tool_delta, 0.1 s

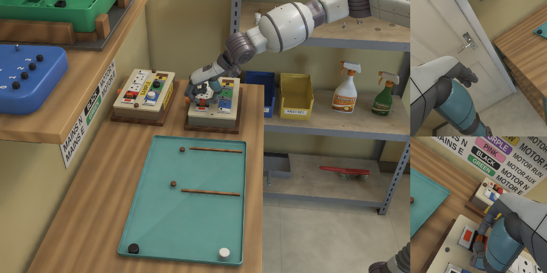R -6 876 1276, -4 100 -1, -99 -4 13, 7, tips 24 38 134, 27 74 135, 9 56 78. L 148 662 210, 0 100 0, 99 0 -12, 119, tips 21 14 152, 30 -130 154, 6 -130 154. Base. Camera 953, 0 63 78, 100 -1 0

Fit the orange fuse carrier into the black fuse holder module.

R501500499500500500493t500502499i500498499m500500500 L500500501500500500500
